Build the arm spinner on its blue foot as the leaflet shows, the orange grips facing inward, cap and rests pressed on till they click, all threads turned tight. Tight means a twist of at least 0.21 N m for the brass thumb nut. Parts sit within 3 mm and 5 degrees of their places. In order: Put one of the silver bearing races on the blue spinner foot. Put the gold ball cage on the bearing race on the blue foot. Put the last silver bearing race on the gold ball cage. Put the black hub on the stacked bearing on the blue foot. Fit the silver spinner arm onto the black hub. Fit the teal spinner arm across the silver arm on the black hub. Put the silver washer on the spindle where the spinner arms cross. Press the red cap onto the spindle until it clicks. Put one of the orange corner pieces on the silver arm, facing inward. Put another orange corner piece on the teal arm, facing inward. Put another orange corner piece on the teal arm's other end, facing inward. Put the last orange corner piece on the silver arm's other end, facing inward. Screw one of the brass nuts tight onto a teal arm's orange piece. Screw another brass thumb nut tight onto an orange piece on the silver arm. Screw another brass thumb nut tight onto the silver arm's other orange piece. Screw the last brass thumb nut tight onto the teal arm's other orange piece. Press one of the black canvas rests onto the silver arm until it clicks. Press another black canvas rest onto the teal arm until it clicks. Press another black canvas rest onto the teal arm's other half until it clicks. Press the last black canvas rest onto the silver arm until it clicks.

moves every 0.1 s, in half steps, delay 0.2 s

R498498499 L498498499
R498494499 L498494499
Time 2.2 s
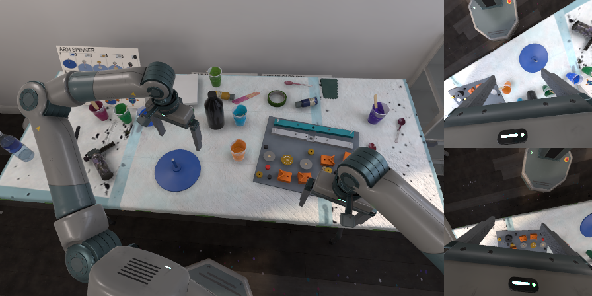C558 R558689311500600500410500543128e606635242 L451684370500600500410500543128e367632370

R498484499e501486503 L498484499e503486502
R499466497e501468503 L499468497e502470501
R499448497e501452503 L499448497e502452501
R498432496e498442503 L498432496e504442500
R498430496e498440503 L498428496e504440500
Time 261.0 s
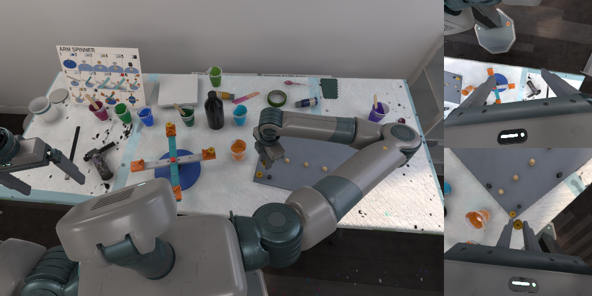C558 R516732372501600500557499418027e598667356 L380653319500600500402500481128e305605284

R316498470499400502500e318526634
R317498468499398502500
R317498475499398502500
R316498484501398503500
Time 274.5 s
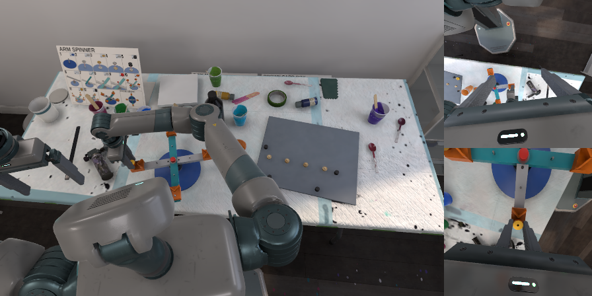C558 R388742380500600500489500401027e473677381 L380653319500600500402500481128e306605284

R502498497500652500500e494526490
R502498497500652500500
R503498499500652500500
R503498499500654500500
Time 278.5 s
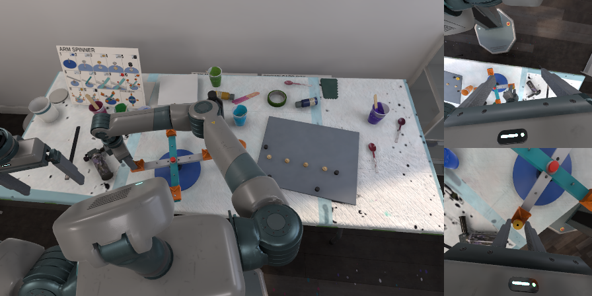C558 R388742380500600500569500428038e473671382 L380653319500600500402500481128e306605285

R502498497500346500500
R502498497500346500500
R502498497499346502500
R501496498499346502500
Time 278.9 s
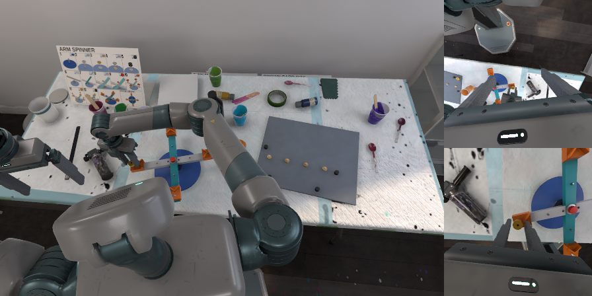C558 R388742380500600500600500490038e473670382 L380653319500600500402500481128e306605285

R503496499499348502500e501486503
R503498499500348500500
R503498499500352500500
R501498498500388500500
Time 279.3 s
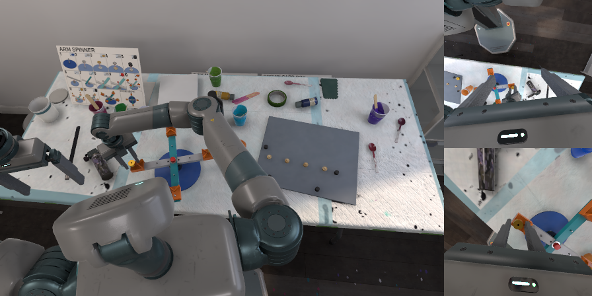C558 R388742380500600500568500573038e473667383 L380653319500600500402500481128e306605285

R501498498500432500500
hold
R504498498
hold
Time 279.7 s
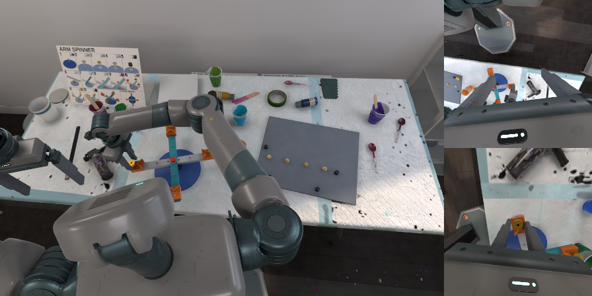C558 R388742380500600500519500598038e472667383 L380653319500600500402500481128e306605285

hold
R503498499500500500462
hold
hold
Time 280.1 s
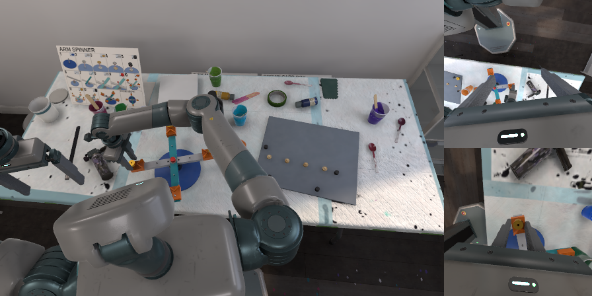C558 R388742380500600500515500599038e473666383 L380653319500600500402500481128e306605285

hold
R501498498502504501500
R501498498502540501500e498498499
R501498498502586501500
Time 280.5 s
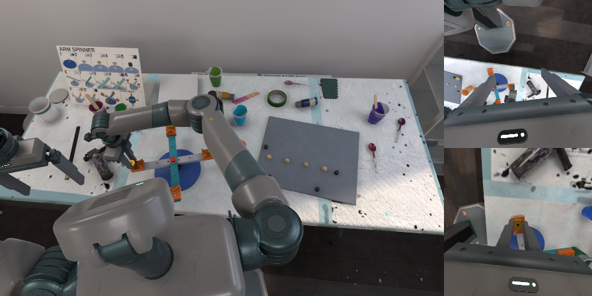C558 R388742380500600500515500599027e472667383 L380653319500600500402500481128e306605285

R503498499500624500500
R503498499500642500500
R503498499500650500500e499512497
R504498498502652501500
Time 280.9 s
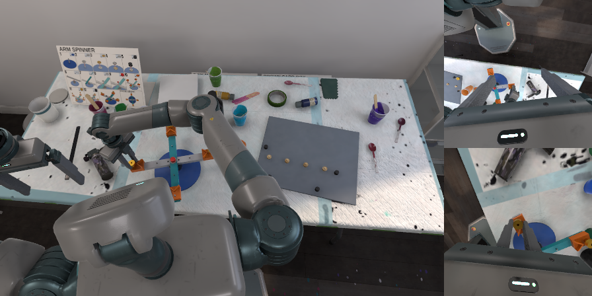C558 R388742380500600500563500578027e473667383 L380653319500600500402500481128e306605285

R504498498502654501500
R504498498500650500500
R504498498500626500500
R503498499500596500500
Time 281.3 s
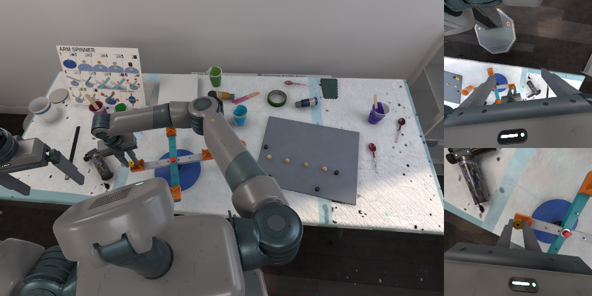C558 R388742380500600500600500508027e473670383 L380653319500600500402500481128e306605285

R503498499500570500500
R504498498500558500500
R504498498500554500500e497502498
R504498498500556500500
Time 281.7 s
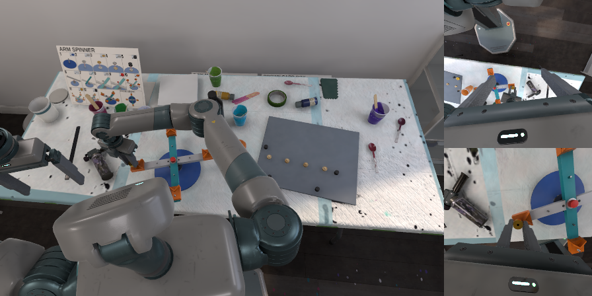C558 R388742380500600500593500463027e473672382 L380653319500600500402500481128e306605285

R503498499500578500500
R503498499500606500500
R503500499500632500500
R503500499500646500500e492518493
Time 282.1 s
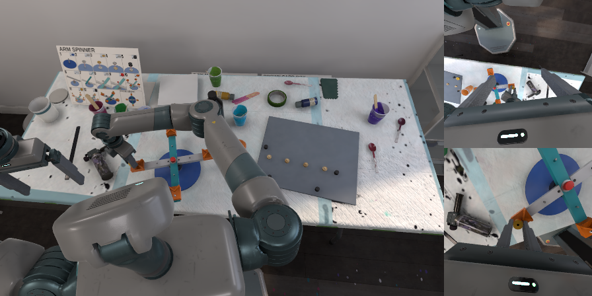C558 R388742380500600500572500431027e473673382 L380653319500600500402500481128e306605285

R504500498500652500500
R504498498500652500500
R504498498500652500500
R504498498498652499500
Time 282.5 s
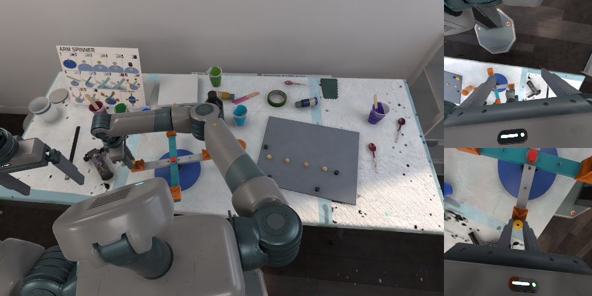C558 R388742380500600500502500400027e473676381 L380653319500600500402500481128e306605285

R504500498498654499500e493528489
R503498499500650500500
R504500498500626500500
R504498498500596500500
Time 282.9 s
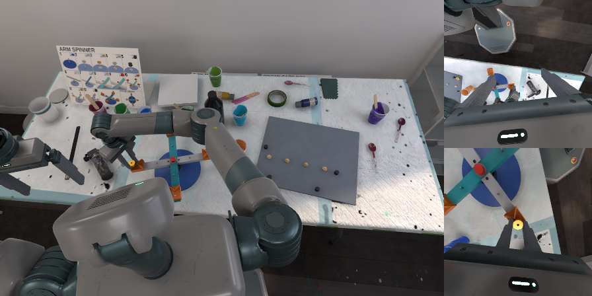C558 R388742380500600500436500423027e473679380 L380653319500600500402500481128e306605285

R504498498500572500500
R503498499500558500500
R503498499500554500500
R503498499500554500500e498506496
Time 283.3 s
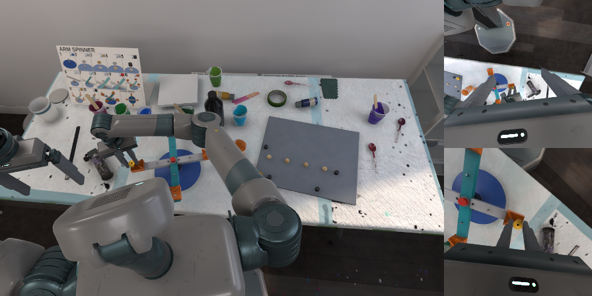C558 R388742380500600500406500466027e472683379 L380653319500600500402500481128e306605285

R501498498500578500500
R501498498500608500500
R501498498500632500500
R502498497500646500500
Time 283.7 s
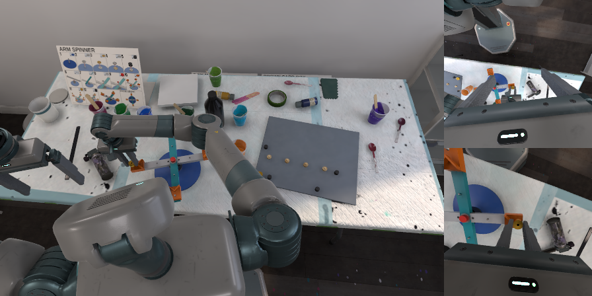C558 R388742380500600500400500500027e472684378 L380653319500600500402500481128e306605285

R502498497500650500500e492534482
R502498497500648500500
R502498497500612500500
R501498498500568500511
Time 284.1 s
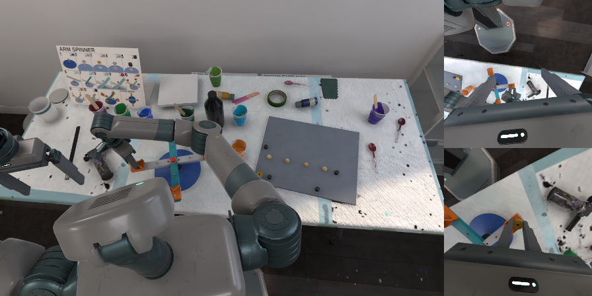C558 R388742380500600500427500569027e471690376 L380653319500600500402500481128e306605285

hold
hold
hold
R504498498502496501500
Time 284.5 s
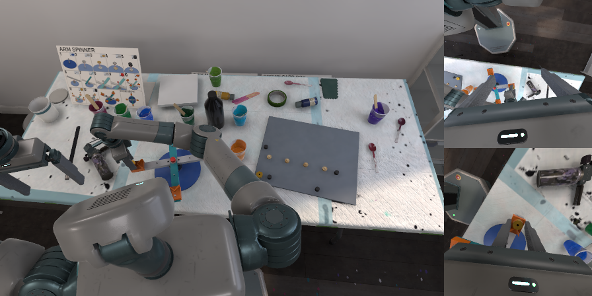C558 R388742380500600500459500591038e470693374 L380653319500600500402500481128e306605285

R504498498502458501500e504470516
R504498498500414500500e509454524
R503498499500376500500
R503498499497358501500
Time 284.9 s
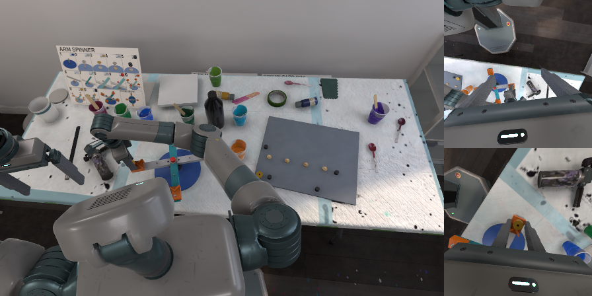C558 R388742380500600500445500584038e471690375 L380653319500600500402500481128e306605285

R503498499499352502500e506462517
R503498499499348502500
R503496499500348500500
R503496499500346500500
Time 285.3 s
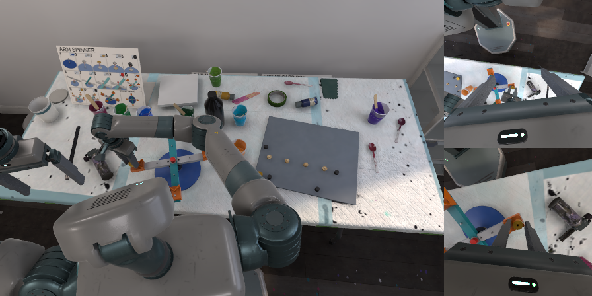C558 R388742380500600500402500522038e473684379 L380653319500600500402500481128e306605285

R501496498500348500500e495466509
R504498498500346500500
R503498499500348500500
R504498498500346500500
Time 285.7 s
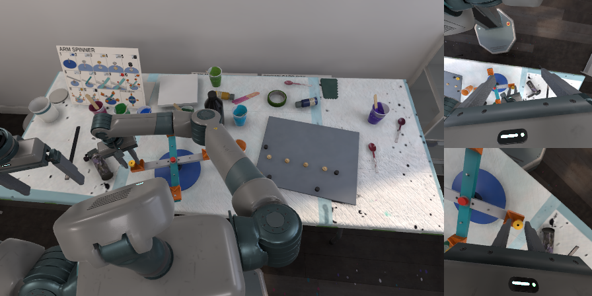C558 R388742380500600500417500444038e473679380 L380653319500600500402500481128e306605285

R501498498500346500500
R501498498500346500500e497472505
R503498499500348500500
R503496499500348500500
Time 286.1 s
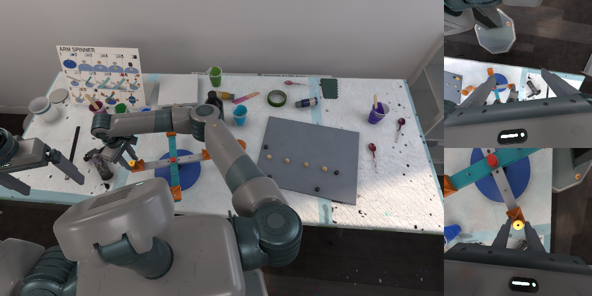C558 R388742380500600500485500401038e473675381 L380653319500600500402500481128e306605285

R503496499500350500500
R502498497500350500500
R501498498500350500500
R501498498500350500500
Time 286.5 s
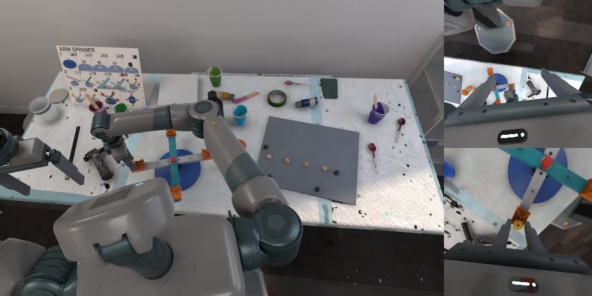C558 R388742380501600500552500415038e473672382 L380653319500600500402500481128e306605285

R503498499500348500500
R504498498499348502500
R504498498499346502500
R503498499499346502500
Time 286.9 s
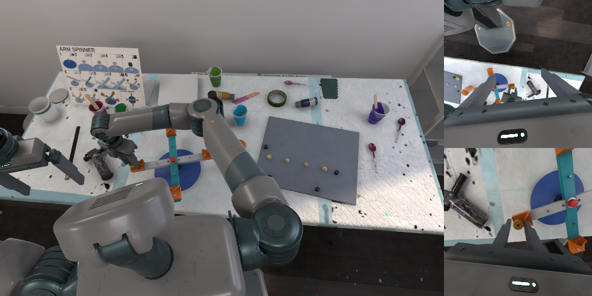C558 R388742380501600500599499489038e473670382 L380653319500600500402500481128e306605285

R501498498500346500500
R501498498500348500500e496484500
R501498498500348500500
R503496499500350500500
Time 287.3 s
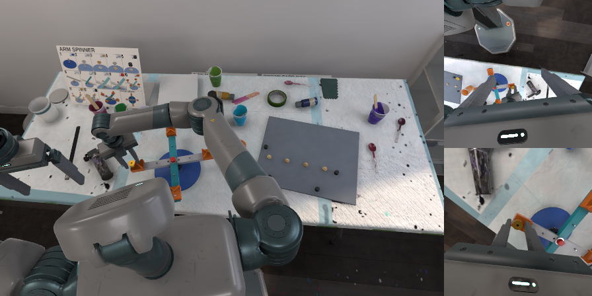C558 R388742380500600500582500557038e473669383 L380653319500600500402500481128e306605285

R503496499499384502500
R504498498499428502500
R504498498
hold
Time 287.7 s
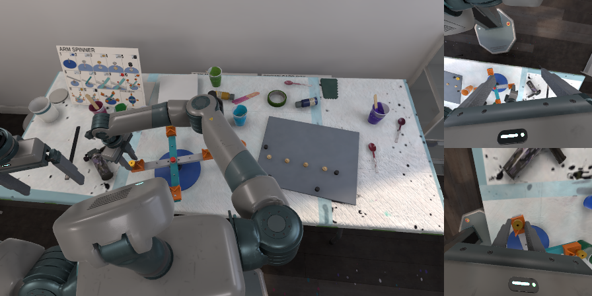C558 R388742380500600500519500598038e473666383 L380653319500600500402500481128e306605285

hold
hold
R501498498500500500462
R501496498500508500500
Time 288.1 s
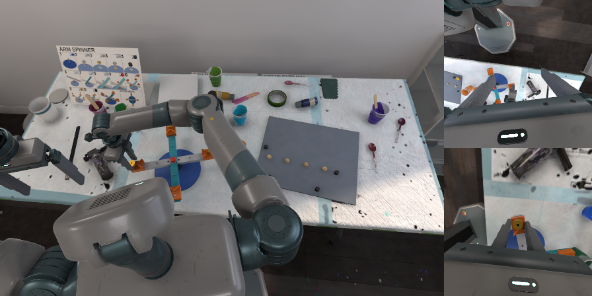C558 R388742380500600499515501599038e473667383 L380653319500600500402500481128e306605285

R501496498500544500500
R501496498502590501500e492502498
R502498497500626500500
R502498497500644500500
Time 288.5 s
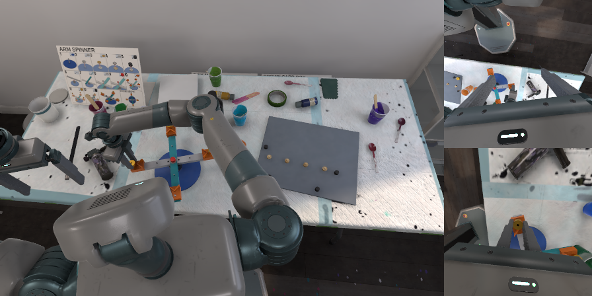C558 R388742380500600499525501597025e473667383 L380653319500600500402500481128e306605285

R502498497500650500500
R501498498501652498500
R501498498500654500500e493510496
R501498498500654500500
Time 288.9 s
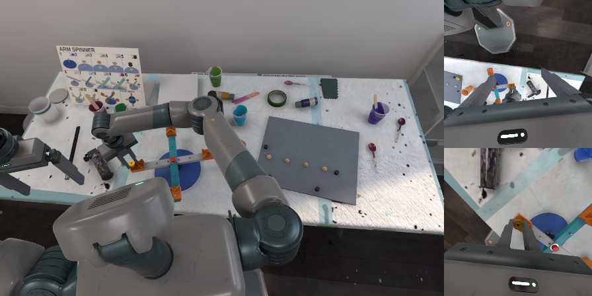C558 R388742380500600500589500546025e473669383 L380653319500600500402500481128e306605285

R503496499500654500500
R503496499500652500500
R501498498500652500500
R502498497500654500500
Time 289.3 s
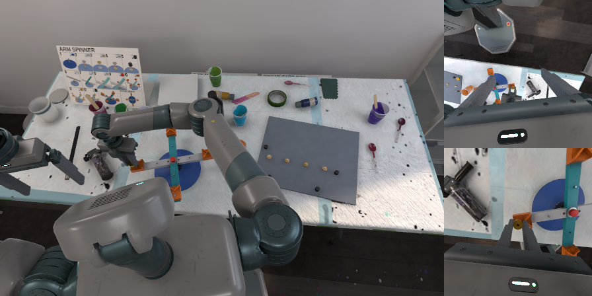C558 R388742380500600500594501466025e473671382 L380653319500600500402500481128e306605284

R502498497500654500500e492518493
R502498497500654500500
R504498498500654500500
R503498499500654500500
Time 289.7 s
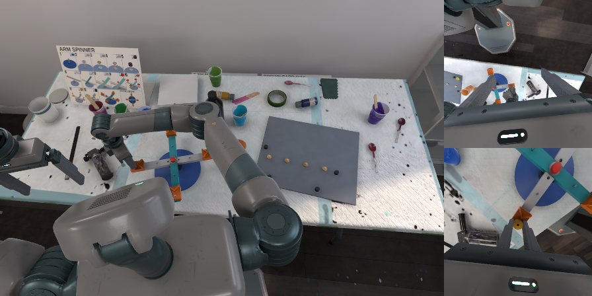C558 R388742380500600500540500408025e473674381 L380653319500600500402500481128e306605285

R503498499500654500500
R503498499500652500500e492524490
R504498498500652500500
R504498498500652500500
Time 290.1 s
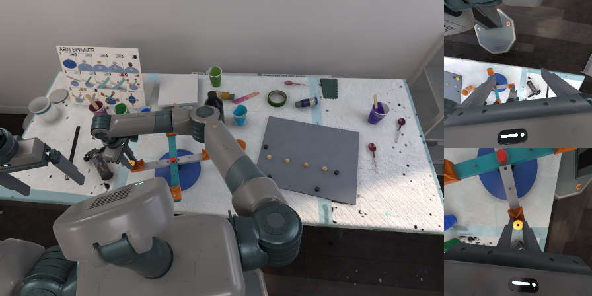C558 R388742380500600500470500405025e473677381 L380653319500600500402500481128e306605285

R502498497500654500500
R501498498500654500500e494530487
R501498498500654500500
R501498498500654500500
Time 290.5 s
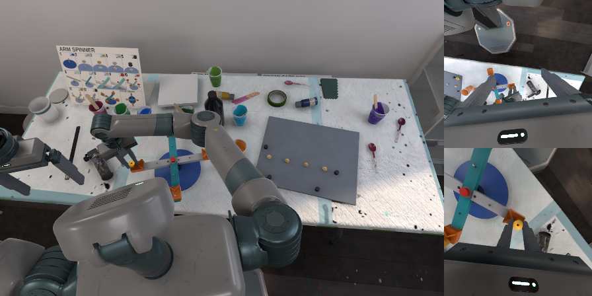C558 R388742380500600500410500456025e472682379 L380653319500600500402500481128e306605285

R502498497500654500500
R502498497500654500500e492534482
R502498497500652500500
R501498498500646500500
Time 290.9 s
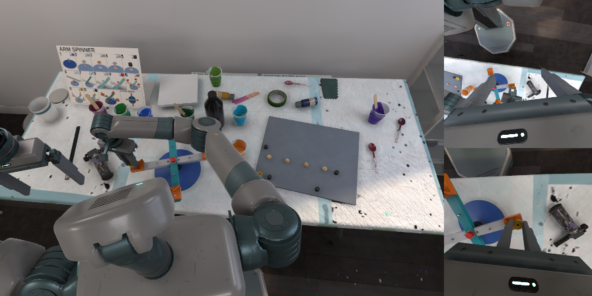C558 R388742380500600500411500546025e471688376 L380653319500600500402500481128e306605285

R503498499500608500500
hold
hold
hold
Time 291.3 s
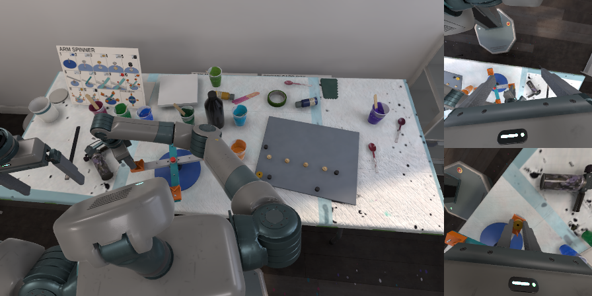C558 R388742380500600499456501590025e470693374 L380653319500600500402500481128e306605285

hold
R502498497500502500513
hold
hold
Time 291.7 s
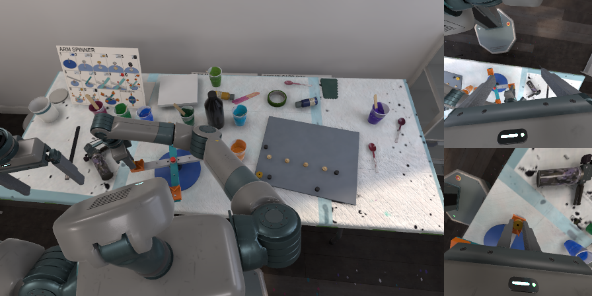C558 R388742380500600499459501591036e470693373 L380653319500600500402500481128e306605285

hold
R503498499502492501500
R503498499502456501500e507464520
R503498499502414501500
R503496499500380500500e509442528
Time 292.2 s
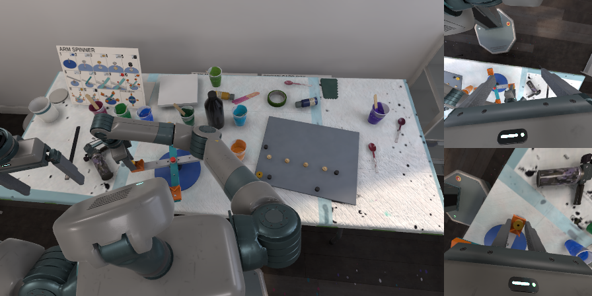C558 R387742380500600499459501591038e470693373 L380653319500600500402500481128e306605285

R503496499498364499500
R503496499498358499500
R503498499498354499500
R504498498499354502500
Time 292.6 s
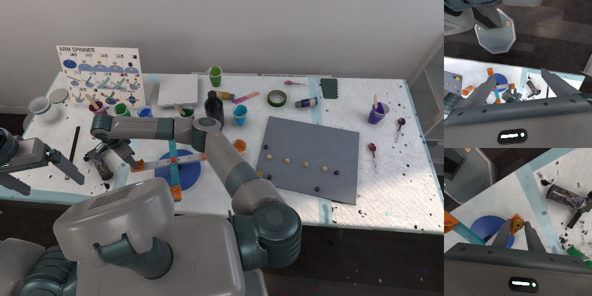C558 R388742380500600500419500559038e472686377 L380653319500600500402500481128e306605285

R504498498499354502500e500468512
R503496499499354502500
R503498499500354500500
R503498499500354500500
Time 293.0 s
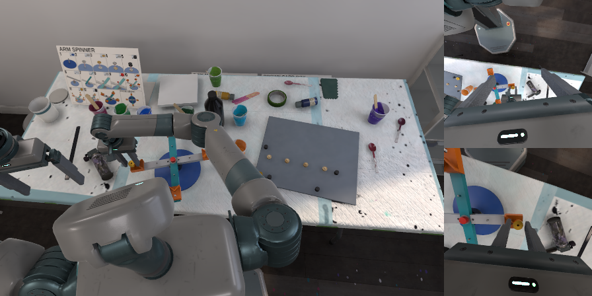C558 R388742380500600500401500485038e473682379 L380653319500600500402500481128e306605285

R502498497500354500500
R501496498500354500500e497474505
R501496498500354500500
R503498499500354500500
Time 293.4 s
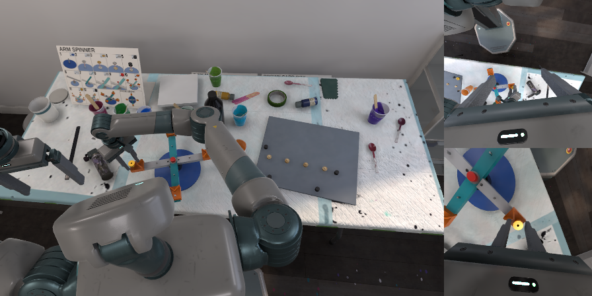C558 R388742380500600500440500420038e473677381 L380653319500600500402500481128e306605285

R503498499500354500500
R503498499500354500500
R503498499500354500500
R502498497500354500500
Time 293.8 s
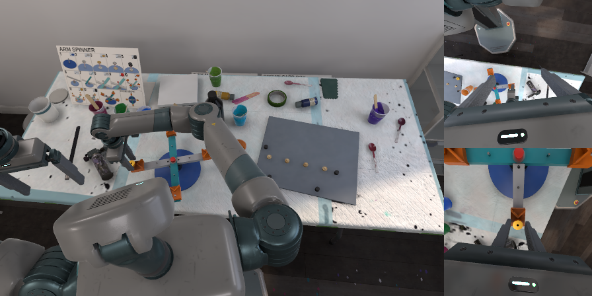C558 R388742380500600500513500401038e472674381 L380653319500600500402500481128e306605285

R501498498500354500500
R501496498499352502500
R503498499500352500500
R504498498499354502500
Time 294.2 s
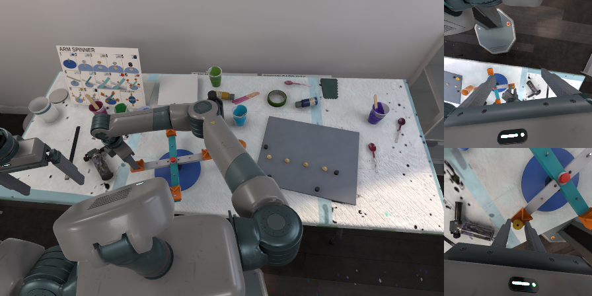C558 R387742380501600500585500447038e472671382 L380653319500600500402500481128e306605285

R504498498500354500500
R501498498499354502500e499484502
R501496498502360501500
R501498498500396500500
